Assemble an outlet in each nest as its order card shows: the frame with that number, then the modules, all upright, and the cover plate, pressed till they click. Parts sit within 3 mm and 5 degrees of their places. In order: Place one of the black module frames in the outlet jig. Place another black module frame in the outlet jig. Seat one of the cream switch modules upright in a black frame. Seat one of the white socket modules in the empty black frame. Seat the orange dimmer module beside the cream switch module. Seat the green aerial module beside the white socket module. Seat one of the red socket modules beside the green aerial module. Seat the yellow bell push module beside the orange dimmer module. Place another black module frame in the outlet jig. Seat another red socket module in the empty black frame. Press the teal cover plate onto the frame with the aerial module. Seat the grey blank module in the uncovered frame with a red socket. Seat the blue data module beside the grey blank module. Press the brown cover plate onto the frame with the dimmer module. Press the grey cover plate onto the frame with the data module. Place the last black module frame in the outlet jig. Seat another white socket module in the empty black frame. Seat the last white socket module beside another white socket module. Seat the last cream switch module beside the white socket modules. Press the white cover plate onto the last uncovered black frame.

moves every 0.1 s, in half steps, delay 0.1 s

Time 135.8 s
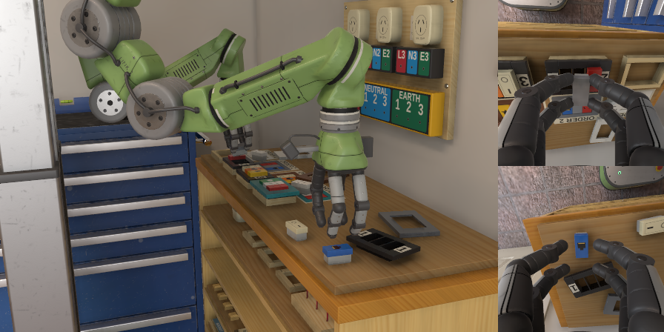C514 R532573456500600500478500598031t518476647i518524647m482524647r482476646e462529482 L490572604506598517469486594017t518517646i518484647m482483646r482516646e415538578

hold
R498506501 L498508501
R498516501 L498516501500498500500
R498520500 L498518501
R498522500 L500514502
R498522500500498500500 L500510502
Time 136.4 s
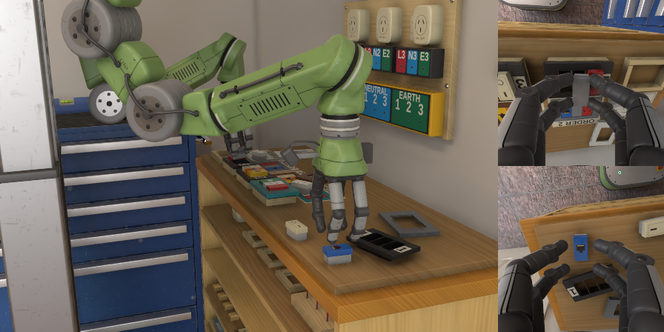C514 R532576457500600500478500598031t518476647i518524647m482524647r482476646e462530482 L490575604506598517469486594017t518517646i518484647m482483646r482516646e415539578

R498522500 L498506501
R498518501 L495502497
R498514501t500503500i500497500m500497500r500503500 L493502494498500500500
R498508500t500505500i500495500m500495500r500505500 L496504499489500503500i500515494r500489496
R498506500t500505500i500494500m500495500 L499502506477500509500
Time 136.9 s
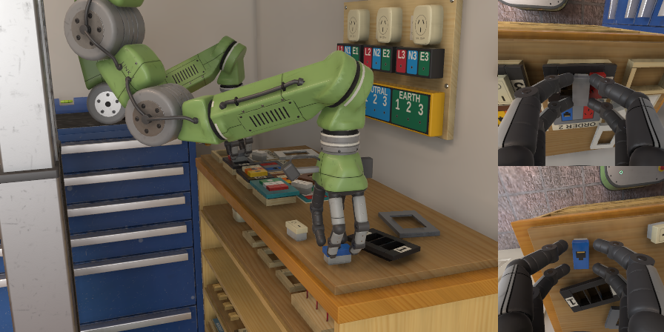C514 R533581457499600500477500597030t518477647i518523647m482523647r482476647e461532482 L489577604506598516469487594017t518517646i518484647m482483646r482516646e414539578

Rt500505500i500494500m500495500r500505500 L500502508473500510500
Rt500505500i500494500m500495500r500505500 L502502509477500509500
Rt500501500i500499500m500495500r500505500
Rt500502499i500496498m500497499r500502499 L498500501500500500500t500493498i500511496m500509497r500491498
Rt500506497i500491496m500492497r500507497 L498500501t500498499i500504499m500503499r500497499
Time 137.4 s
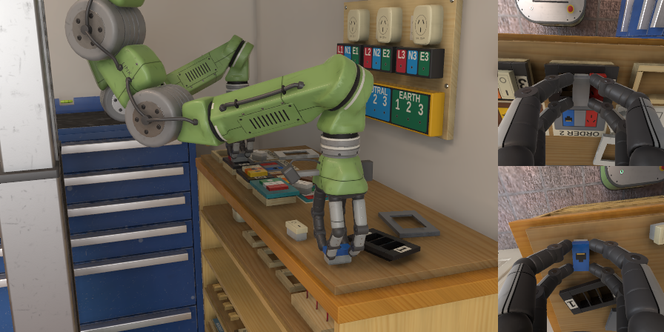C514 R533582457500600500477500597020t518482647i518518648m482518647r482482647e461533482 L490577605499600499469501595017t518517646i518484647m482483646r482517646e422538580

Rt500510496i500486495m500488495r500512495 Lt500501500i500499500m500499500r500501500
Rt500510496i500486495m500487495r500514495 Lt500501500i500499500m500499500r500501500
Rr500513495 Lt500502500i500498500m500498500r500502500
Lt500502500i500498500m500498500r500502500
Lt500502500i500498500m500498500r500503500
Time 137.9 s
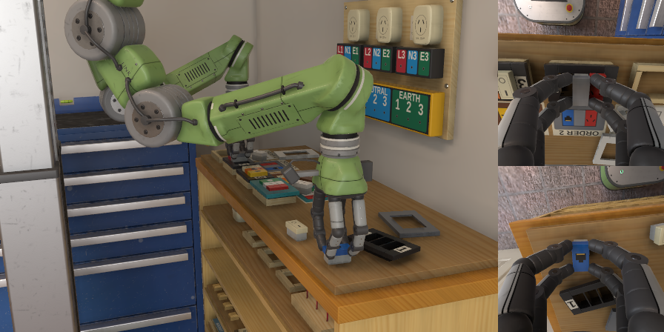C514 R533582457500600500477500597017t518483646i518517646m482517646r482483646e461533482 L490577605500600500469500595021t518519647i518482647m482481646r482518646e421538580

hold
Lr500503500
Lt500502500
Lm500501500r500502500
Lr500501500
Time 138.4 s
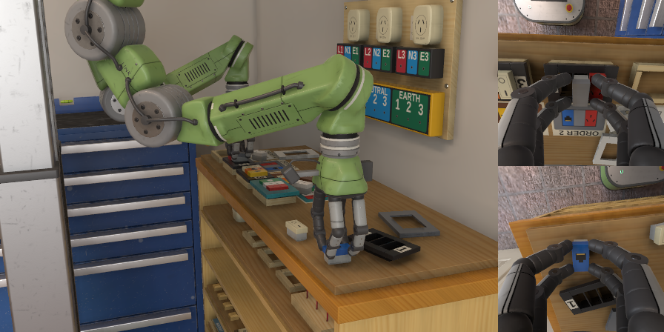C514 R533582457500600500477500597017t518483646i518517646m482517646r482483646e461533482 L490577605500600500469500595025t518521646i518480647m482479646r482521646e421538580

Lr500499500
L498498500
L498486500
L500476500t500498500i500504499m500502500
L503480503t500496500i500506499m500504500r500496500
L505490503t500495500
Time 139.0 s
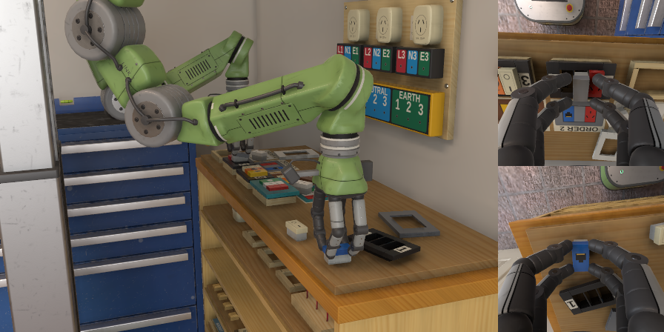C514 R533582457500600500477500597017t518483646i518517646m482517646r482483646e461533482 L490574605500600500469500595024t518521646i518481647m482481646r482520646e422538580

L507494504t500496500i500505500m500504500e510492502
L507496504t500496500i500504500m500504500r500496500
L507498504500502500500t500496500i500504500m500504500
L508498502t500496500i500504500m500504500r500496500
L508498502t500496500i500504500m500504500r500496500
